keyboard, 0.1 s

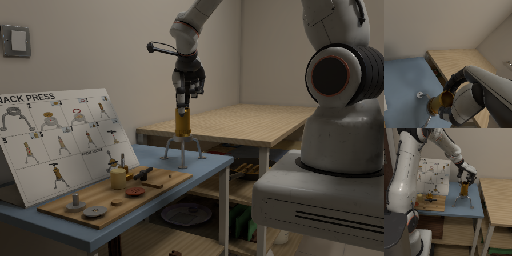R -34 134 1172, -1 100 -1, 4 1 100, 45, tips 22 34 177, 34 99 178, 10 100 178, -15 61 80, -31 59 73. Base. Camera 324, 0 17 99, 100 0 0

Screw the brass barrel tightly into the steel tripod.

> w1 e10 x15
